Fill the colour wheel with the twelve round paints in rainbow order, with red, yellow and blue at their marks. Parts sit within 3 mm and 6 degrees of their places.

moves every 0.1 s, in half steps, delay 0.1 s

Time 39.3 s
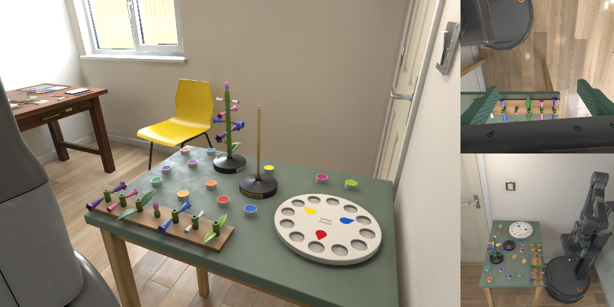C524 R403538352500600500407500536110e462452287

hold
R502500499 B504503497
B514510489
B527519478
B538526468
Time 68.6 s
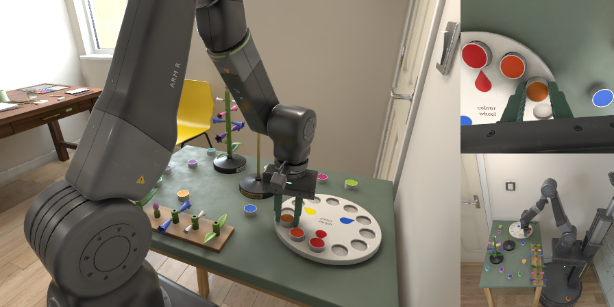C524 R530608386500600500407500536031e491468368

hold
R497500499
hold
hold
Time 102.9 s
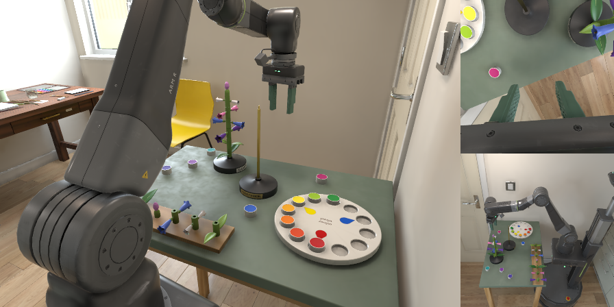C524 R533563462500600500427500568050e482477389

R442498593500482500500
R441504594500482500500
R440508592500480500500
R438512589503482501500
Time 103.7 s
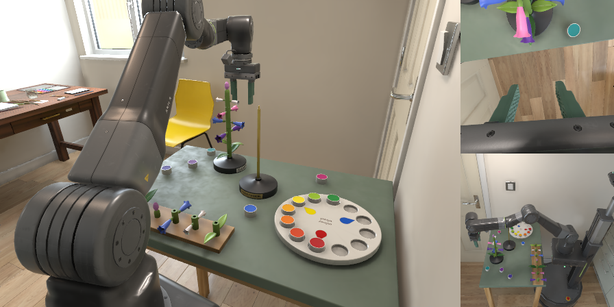C524 R506569499500600499411501546050e471500414

R416542546503484501500
R414550515500484500500
R419558484500484500500
R434568457503486501500
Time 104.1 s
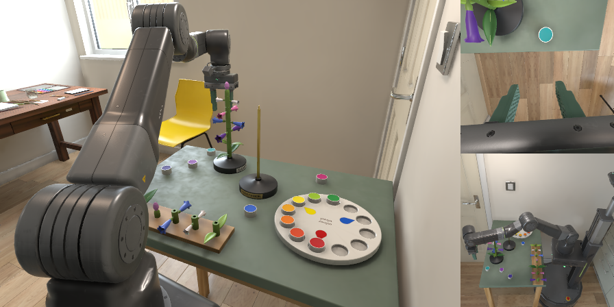C524 R488580504500600499406500535050e463502417

R452576444503488501500
R470582448500492500500
R482584460500494500500
R491570475
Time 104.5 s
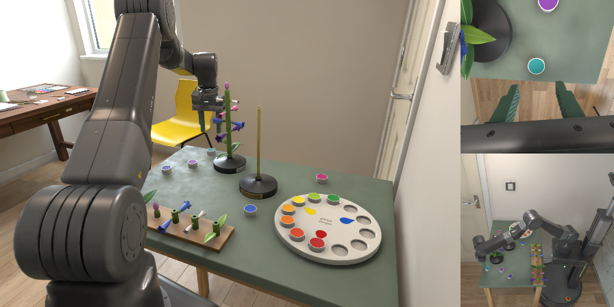C524 R480598494500600500404500528050e459497413

R498548488
R501524495
hold
R501498497
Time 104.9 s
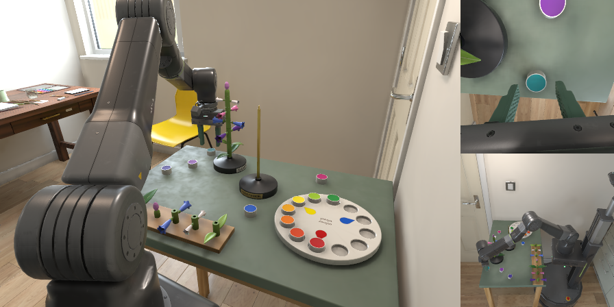C524 R480605492500600500404500528050e459499415

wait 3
R502498496
hold
R502496496
hold
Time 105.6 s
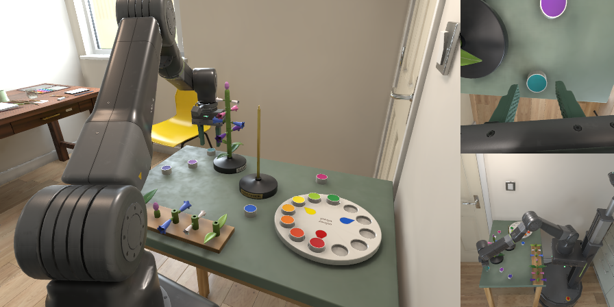C524 R480605492500600500404500528050e459499415

hold
hold
R501514497
R501530497
R501534497
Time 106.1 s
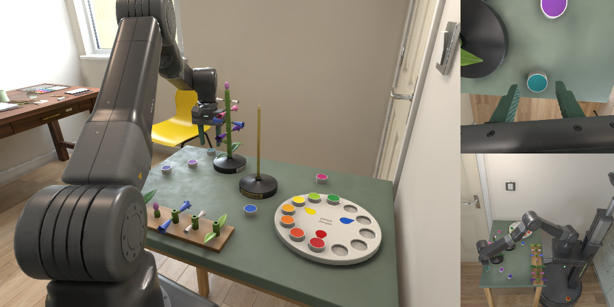C524 R480607492500600500404500528050e459500416

R502522499
R501512497
hold
hold
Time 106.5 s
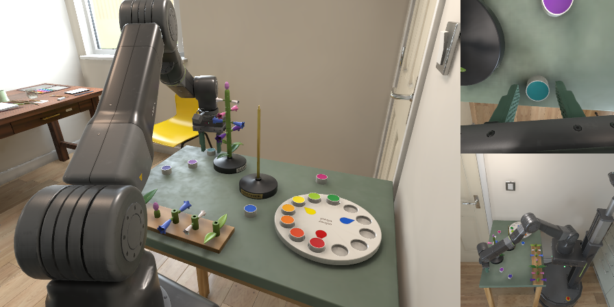C524 R480611492500600500404500528050e459502417

R499496498500500500478
hold
hold
hold
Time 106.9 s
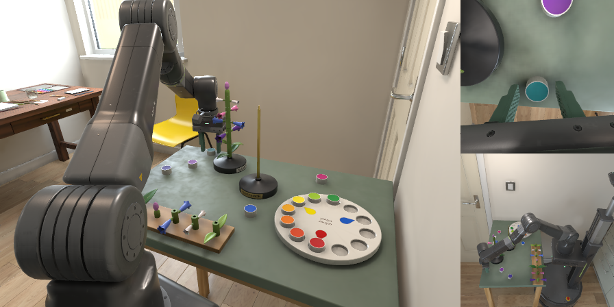C524 R480611492500600500404500528032e459502417

hold
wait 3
R502476499
R502452499
R505424504
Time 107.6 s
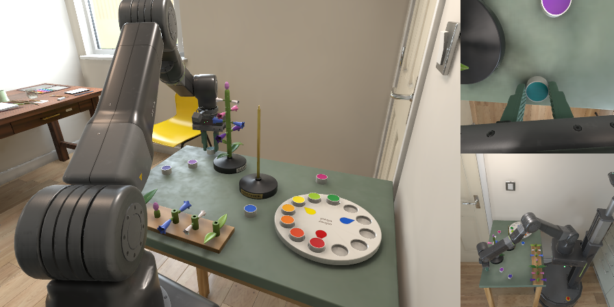C524 R480607492500600500404500528031e459500415

R506406510
R510396522
R518396531
R532402535
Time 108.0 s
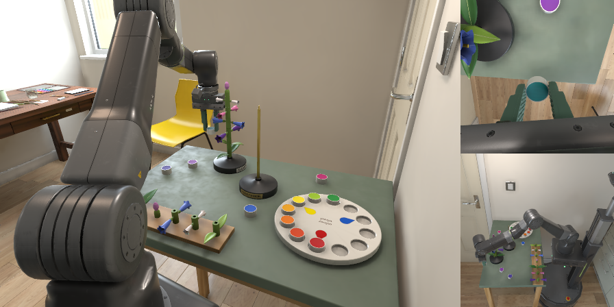C524 R482586497500600500404500528031e460496412

R546406531
R560414512
R569418488500498500500
R573426463500496500500
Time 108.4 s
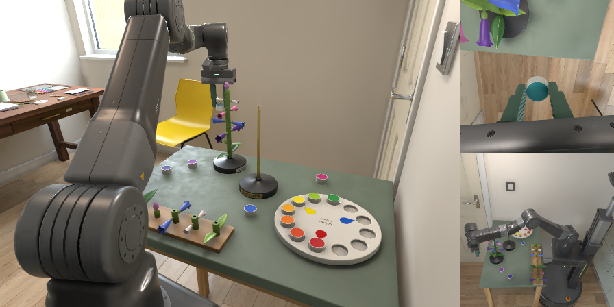C524 R494568501500600500404500527031e466497413

R573434447500494500500
R570444433500494500500
R567452425500492500500
R566460418500492500500
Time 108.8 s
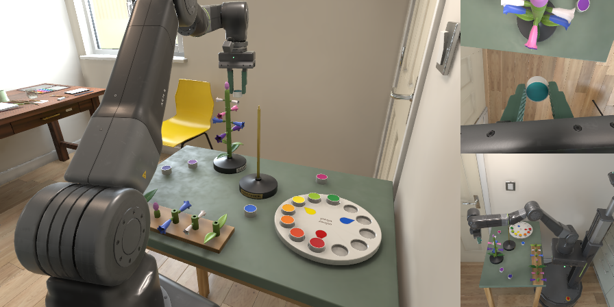C524 R509556488500600500403500523031e472487403

R566468414500492500500
R564478410499492498500
R562486407499492498500
R561492405500492500500
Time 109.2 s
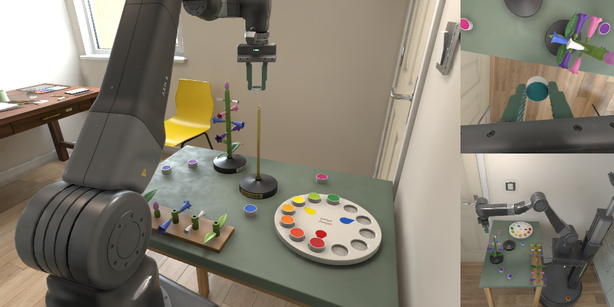C524 R523551470500600500401500517031e477477390

R561496405500490500500
R559502406500490500500
R559506406499492498500
R558512407499492498500
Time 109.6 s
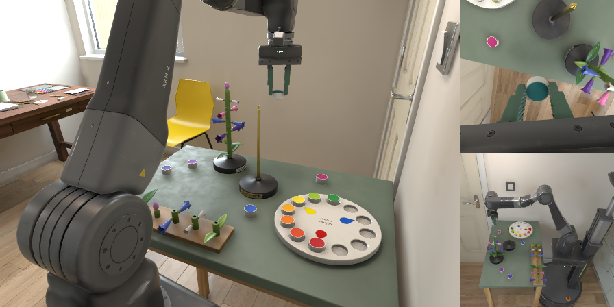C524 R537551450500600500401500510031e481470379

R557518405500492500500
R556524408498492501500
R556530408499492498500
R553538412499492498500
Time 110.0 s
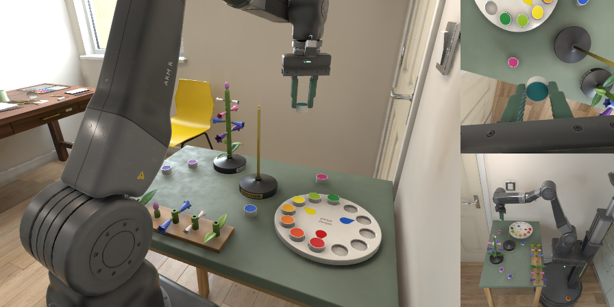C524 R549557431500600500400500504031e486467370

R553544415500492500500
R551554420500492500500
R549562424499494498500
R546568428499494498500
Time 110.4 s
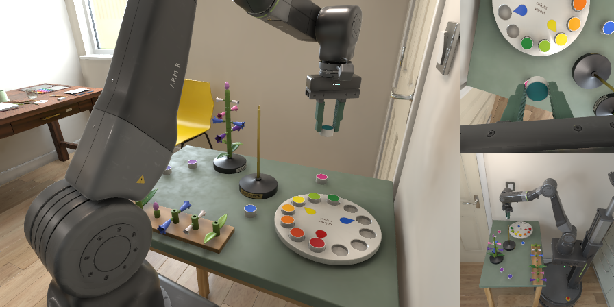C524 R561568414500600500400500498031e493468366

R543574434499494498500
R539584443500496500500
R533590453500496500500
R524592466
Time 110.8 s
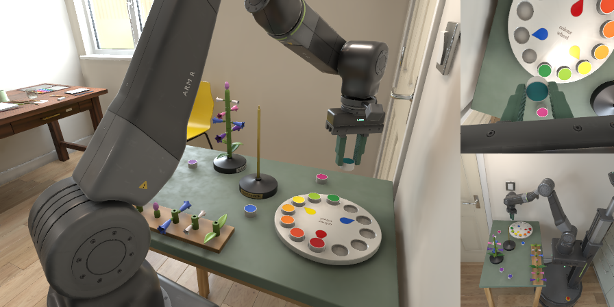C524 R570586402499600500400499495031e503473367

R517588477499498498500
R508570486
R500550493
R496524498
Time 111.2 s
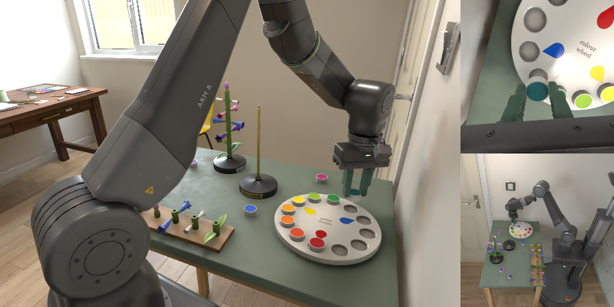C524 R572602398500600500400500494031e510480370

hold
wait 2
R500498500
R500500500
R497510499
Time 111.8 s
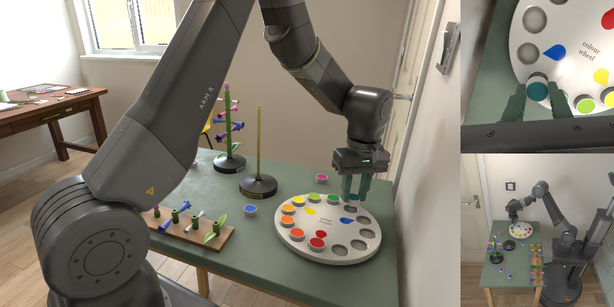C524 R572603398500600500400500494031e511480371

R497520499
R497522499
R498518501
R497512499
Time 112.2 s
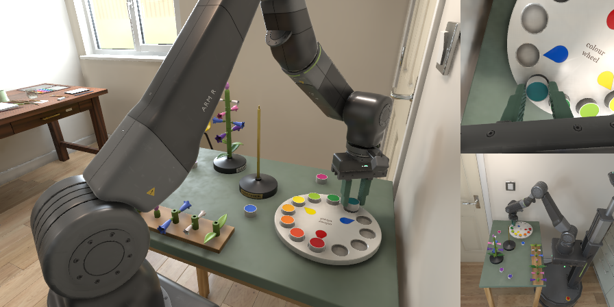C524 R572607399500600500400500494031e513482372

R499510498500500500513
R499508498
hold
hold
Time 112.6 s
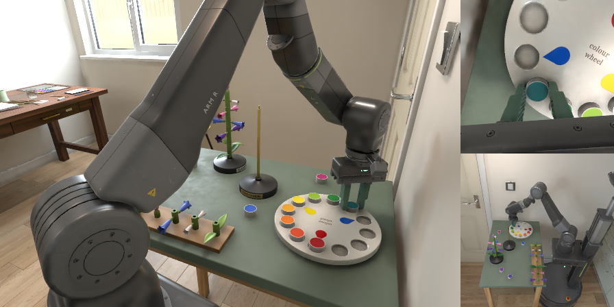C524 R572609398500600500400500494044e513483373

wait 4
R496498500
hold
hold
hold
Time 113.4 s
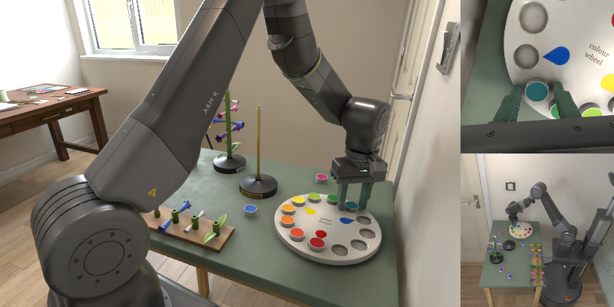C524 R572609399500600500400500494044e513483373

R496480500
R489462501502500499506
R463454503502506499500
R433460504500514500500
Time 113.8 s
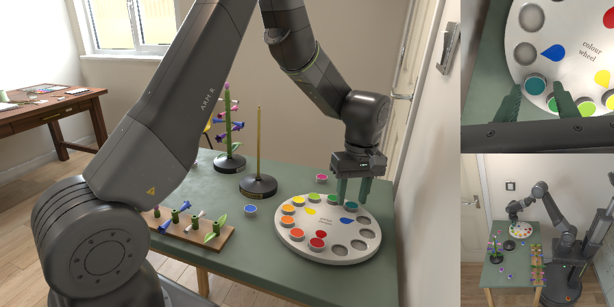C524 R569603399500600500400500495044e509479371

R412470504500518500500
R404482504500518500500
R400492506500520500500
R398498507498520501500
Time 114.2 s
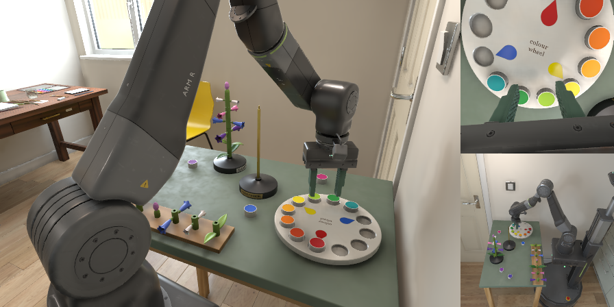C524 R549599400500600500400500509050e496471369

R397498506498520501500
R399498505501520502500
R399500505501520502500
R402504505500520500500
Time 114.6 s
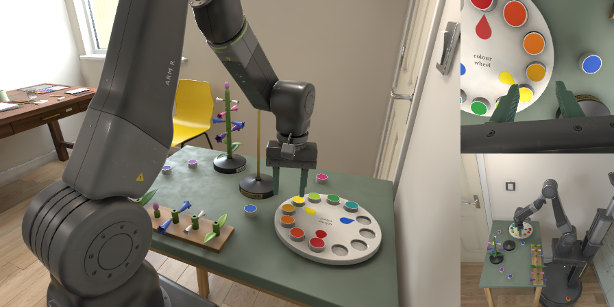C524 R528599401500600500403500524050e484465368

R408512504500518500500
R420518504501516502500
R444522502501512502500
R466522501
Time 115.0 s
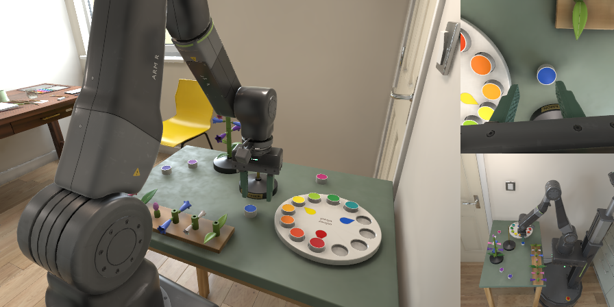C524 R511602402500600500406500535050e476464370

R484516500500502500500
hold
hold
hold
hold
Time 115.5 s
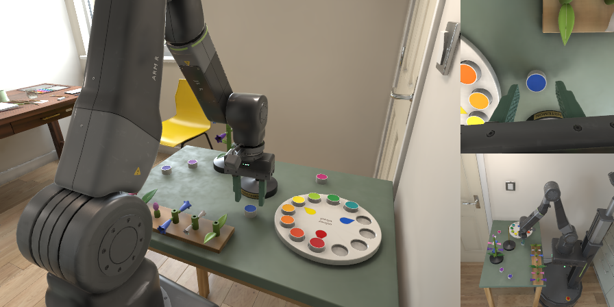C524 R510605402500600500407500536050e476465372

hold
R502500499
hold
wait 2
R499514498
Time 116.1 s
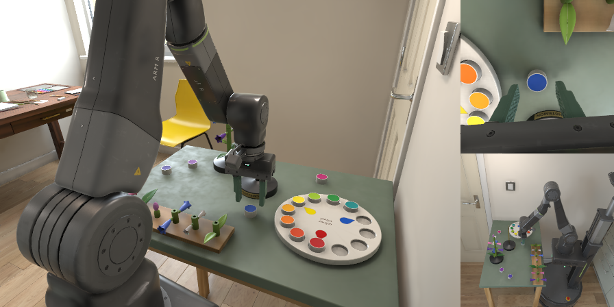C524 R510605402500600500407500536050e476465372

R498530497
R499532498
R499524498
R499512498
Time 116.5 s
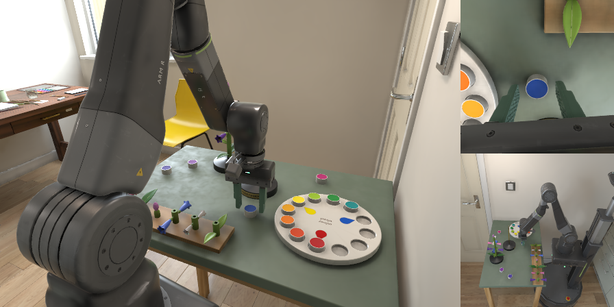C524 R510611402500600500407500536050e479468377

hold
hold
R499498498500500500478
hold
hold
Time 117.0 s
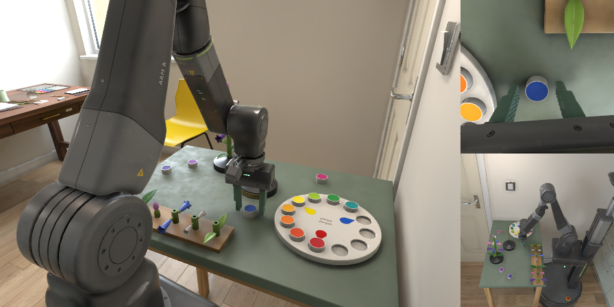C524 R510611402500600500407500536049e479469377

hold
hold
hold
R501480497
R509460495
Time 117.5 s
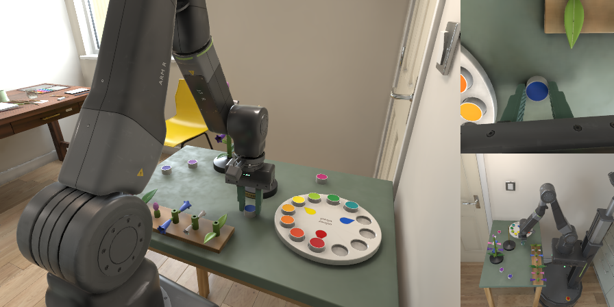C524 R510610402500600499407500536031e479468376

R535448489
R564448484
R586460481
R596476478
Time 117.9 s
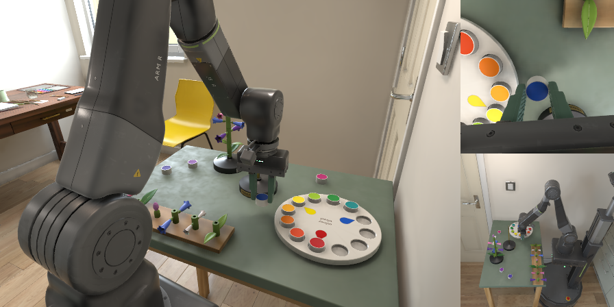C524 R522600399500600500407500536031e481464367

R601488475500500500500
R602494474
R602498474
R603500475
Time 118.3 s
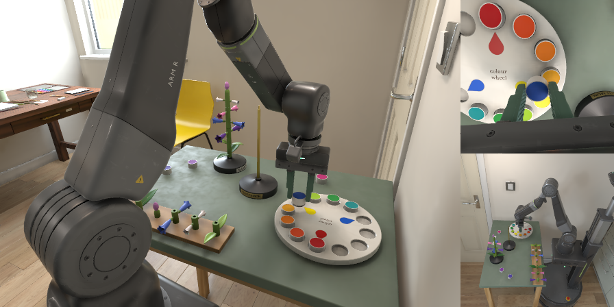C524 R544598394499600500407499536031e493468366

R603500475
R601500475
R593504477
R583510480
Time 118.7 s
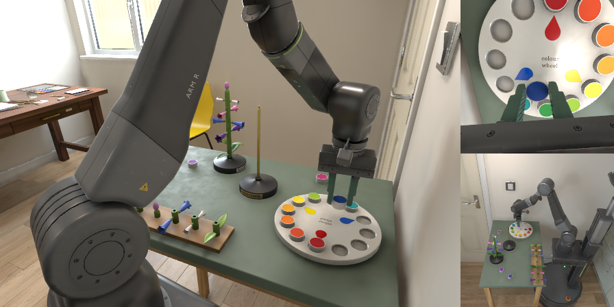C524 R566599390499600500407499536031e506474365

R560518484
R538520490
R516512496
R503502498
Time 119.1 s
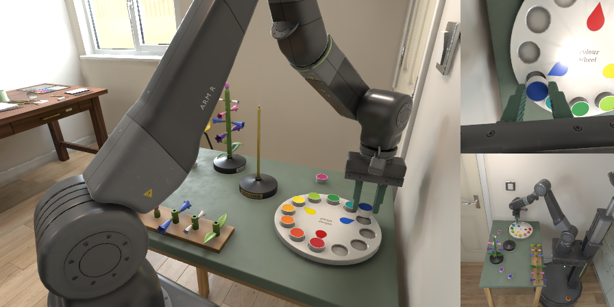C524 R575603387499600500407499536031e513479365

hold
hold
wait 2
R496498500
hold
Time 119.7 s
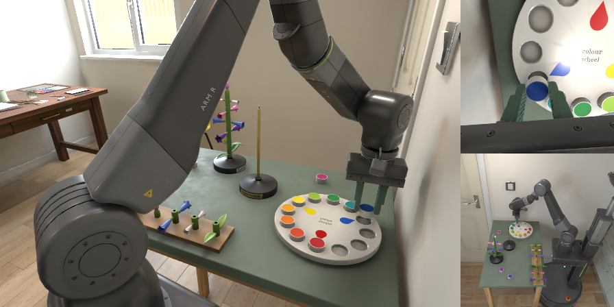C524 R575603387500600500407500536031e513479365

R496498500
hold
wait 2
R497510499
R497520499
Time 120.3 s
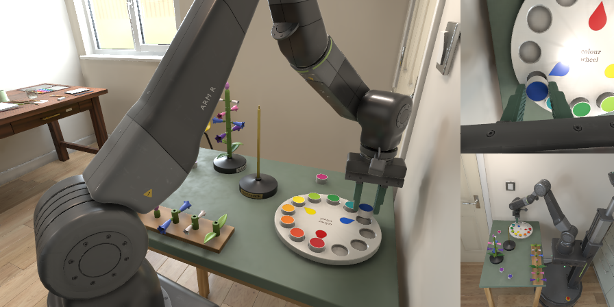C524 R575603388500600500407500536031e513479366

R499522498
R499518498
R497514499
R498510501500500500513
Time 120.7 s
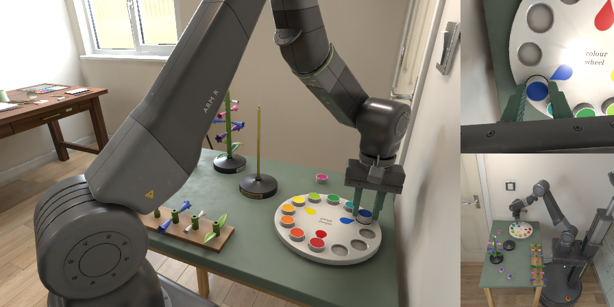C524 R575608387500600500407500536031e515482367

hold
hold
hold
hold
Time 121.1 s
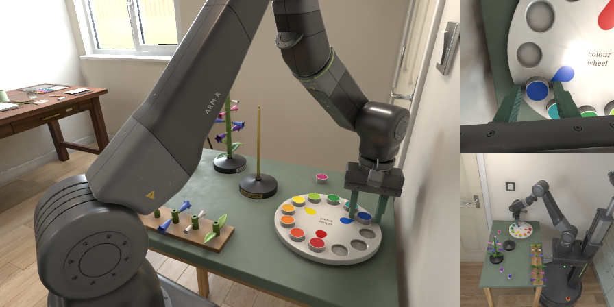C524 R575609388500600500407500536044e516482367

R497498499
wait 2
R494478501
R486460503500500500506
R457452513
R427460526502502499500
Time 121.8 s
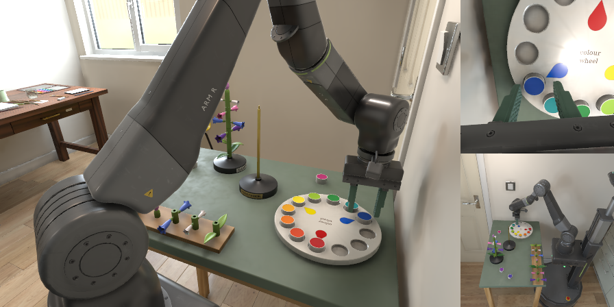C524 R571602389500600500407500536044e511477366

R407472535502506499500
R399486537502508499500
R397496538502510499500
R396498539503510498500
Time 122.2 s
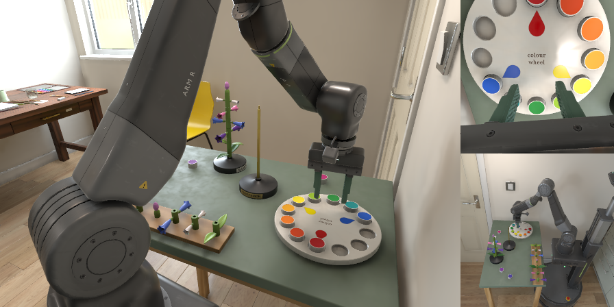C524 R551599396501600501409500541050e497470367

R396498539504510500500
R397498538504510500500
R397500538504510500500
R398498540503510498500
